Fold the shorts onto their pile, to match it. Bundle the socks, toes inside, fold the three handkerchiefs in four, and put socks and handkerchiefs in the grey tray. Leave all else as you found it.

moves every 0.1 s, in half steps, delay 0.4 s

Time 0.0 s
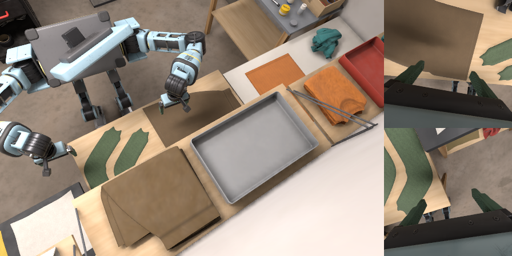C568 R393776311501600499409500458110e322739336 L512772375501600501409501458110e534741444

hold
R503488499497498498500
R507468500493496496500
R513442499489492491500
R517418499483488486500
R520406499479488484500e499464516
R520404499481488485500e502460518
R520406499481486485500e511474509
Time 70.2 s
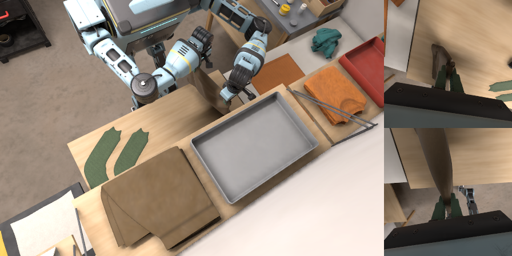C568 R536755420499600498426498433013e483711367 L573755380499600498426498432010e602716450

R477468473490476508500e482452495 L507466514491476506500
R476470470490476508500e479446496 L506470513493476507500
R476468470491476506500e473444497 L503470509493476507500
R478470471491476506500e473450497 L500470507491476506500
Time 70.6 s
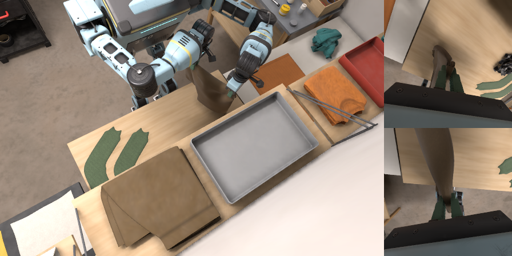C568 R532746416495599491440490421013e481696366 L575746384495599491440490420010e606713457

R480470468490476505500e473456497 L498470506488476504500
R481472466488476504500e476472494 L497474505489476502500
R484468463487476501500e470464495 L496468502487476501500
R484474459489478502500e464458496 L494474501489476502500
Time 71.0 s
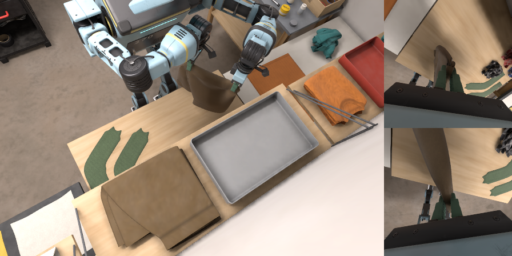C568 R527739410493598483457481412013e476685365 L576739387492598484457482412010e609711463

R486474455487478501500e464466493 L493474500487476501500
R488476456487478501500e469480492 L493476500488478500495
R493486474492486502500 L496486499494488501500
R498494492 L500496500499496502500
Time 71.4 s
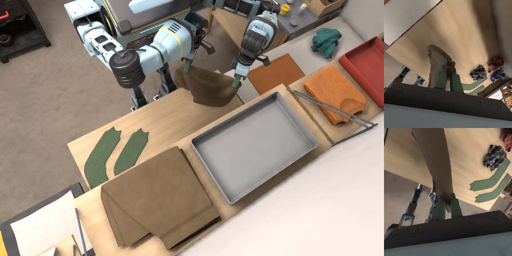C568 R523732403495596473474473407012e470677364 L576732388494596473474473407009e610709466

hold
hold
hold
hold
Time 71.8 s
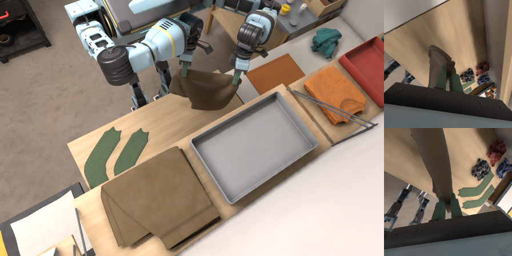C568 R520728394498594465488465407012e464672362 L574728388498594466488466407009e611708468

hold
hold
hold
hold
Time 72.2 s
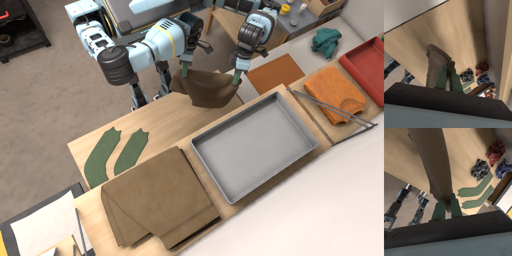C568 R521728394498594465488465407012e464672363 L574728388498594465489465407009e611708468

hold
hold
hold
hold
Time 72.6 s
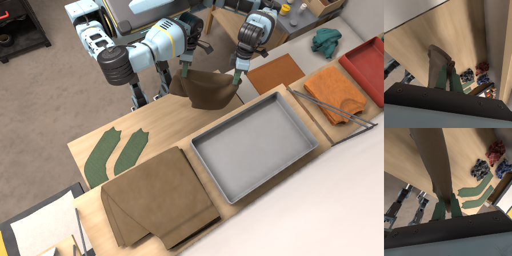C568 R521728394498594465488465407012e464672363 L575728388498594466488466407009e611708468

hold
hold
hold
hold
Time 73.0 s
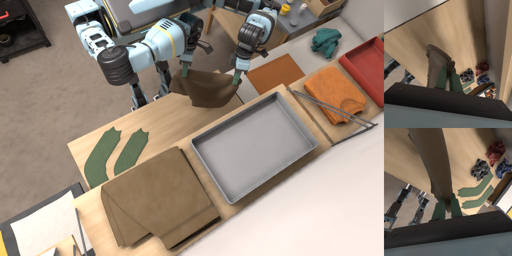C568 R521728394498594465488465407012e464672363 L575728388498594466488466407009e611708468

hold
hold
hold
hold
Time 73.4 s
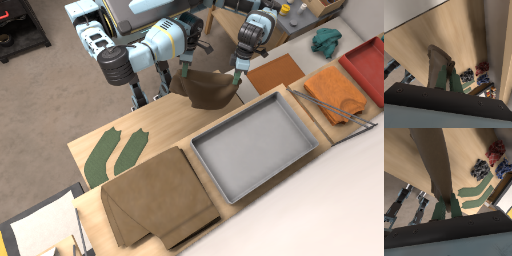C568 R521728394498594465488465407012e464672363 L575728388498594466488466407009e611708468

hold
hold
hold
hold
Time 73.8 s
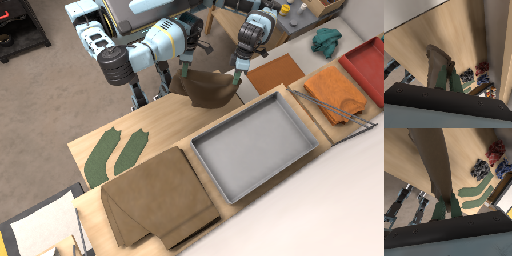C568 R521728394498594465488465407012e464672363 L575728388498594466488466407009e611708468

hold
hold
hold
hold
hold
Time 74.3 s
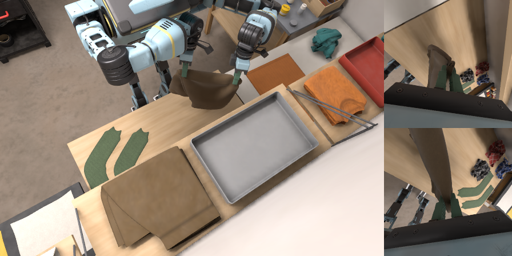C568 R521728394498594465488465407012e464672363 L575728388498594466488466407009e611708468

R495490478496488499500 L496488499493490500500
R490478457490478501500 L491476499488480500500
R488472449487476501500 L489472498487476501500
R489472447487476501500 L489474498489476502500
R491474451487478501500 L492474497489476502500
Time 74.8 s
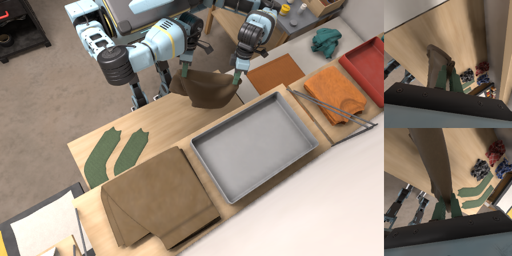C568 R521728394498593464489464407012e464672363 L574728388498594465490465407009e611708468

R493472452487478501500 L493470496487476501500
R495470453486478500500 L492468495486478500500
R495466453483478496500 L492466495485480497500
R496464455482482495500 L491466492483482493500
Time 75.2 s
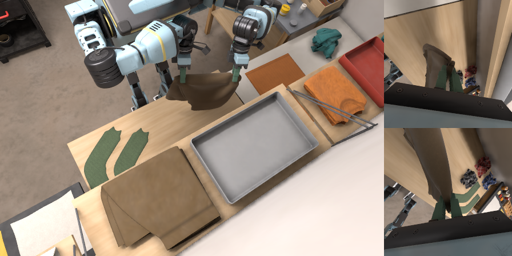C568 R518722382505590457506456410012e456671359 L572722387505590457506456410008e611706468

R496464455480484494500e461484498 L490464489481484492500
R497464453479484491500 L490464486479484491500
R499462454479486491500 L488462485479484491500
R499460454479486491500 L487460484479484491500
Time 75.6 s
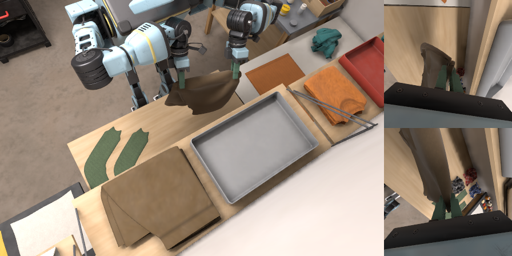C568 R517715372514584448520446418012e447669356 L571715386513584448520446418008e610703466

R501458455479484491500 L487458484479484491500
R501456458479484491500 L488456485479486491500
R500454460478486490500 L488454485479486491500e484468480
R501452462479486491500 L490454486479484491500
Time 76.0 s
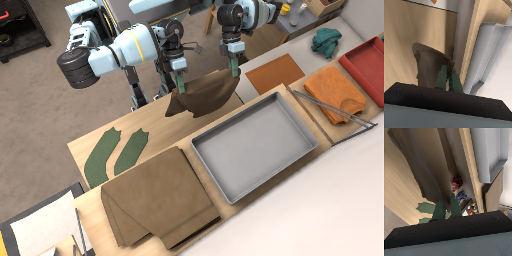C568 R517707362525574438525433430012e438667355 L568706383526574438525433430008e608699462

R501450465479486491500 L491450485479484491500
R503448466478488490500 L492448483479488491500
R502444468476492489500 L495442482478492490500
R500438471477496487500e476490508 L499438480477496487500
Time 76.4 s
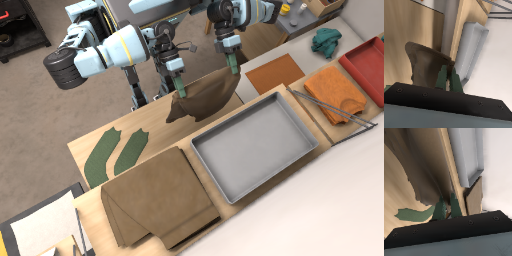C568 R517698353536564432528423443012e429667354 L566698380536564432527423443008e605693457

R500432474477500485500e479486510 L501434477477500485500e489472498
R500428474477500485500e485488509 L502428475477500485500e490472501
R501426477477500485500e488492504 L502424475475500486500e488476500
R501422477477500485500e498506496 L503422473475500486500e489476498
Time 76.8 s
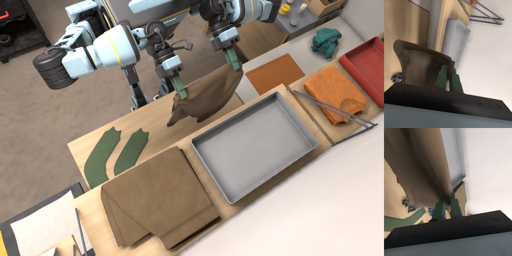C568 R518685345547547425525412460012e422667354 L564684375547547426525412460008e601688452

R501422479477500487500e501508496 L504420476477500485500e488476500
R502418482480500490500 L503416481482500488500e485472497
R502410487487500491500 L503410485487500491500e483464501
R502406489490500493500e515492503 L502408489488500492500
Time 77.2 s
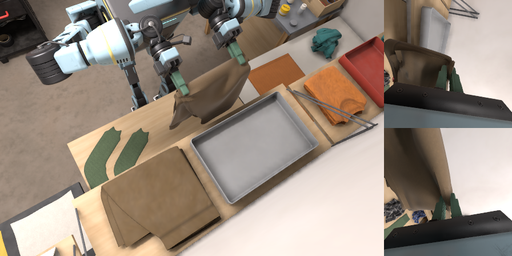C568 R518668340552528419515404477012e419665356 L564668370552528419515404476008e598682451

R502414489492500495500e521496501 L503416492490500493500
R502432489493502496500 L503430492493502496500
R502450494493500496500 L503450495495500497500
R500470500 L500470500
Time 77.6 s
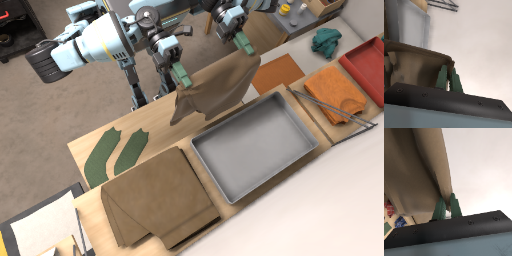C568 R518649336553514417508401488012e419664357 L565649365553514417507401488008e594675450

hold
hold
R501500498
hold
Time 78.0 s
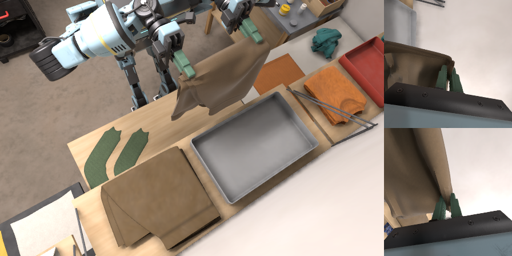C568 R519636334554509416505400492012e422662357 L566636364554509416504400492008e591669450

hold
hold
hold
hold
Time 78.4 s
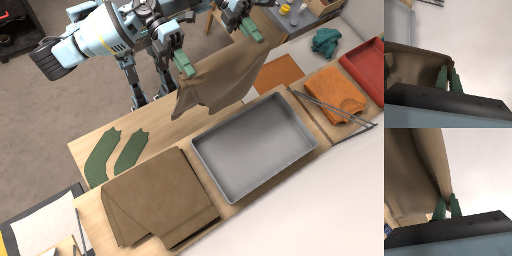C568 R519636334554509416505400493012e422662358 L565636364554509416504400493008e590668450

hold
hold
hold
hold
hold
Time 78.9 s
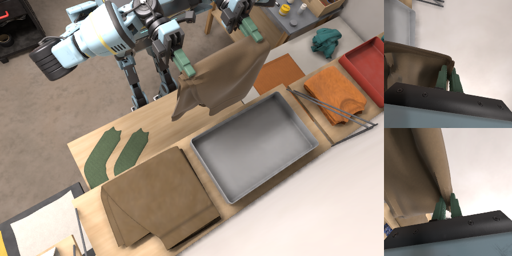C568 R519636334554509416505400493012e422662358 L565636364554509416504400493008e590668450

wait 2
B501498500
B502494500
B503489500
B504485500
B505482500
B507478500
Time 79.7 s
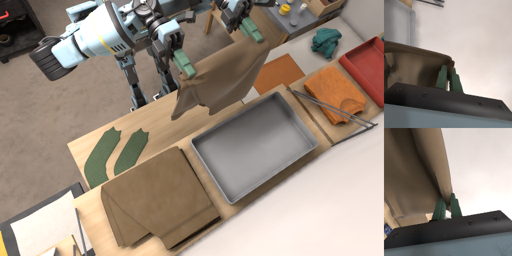C568 R519636334554509416505400493012e422662357 L565636364554509416504400493008e590668450

B508475500
B508473500
B509470500
B510468500
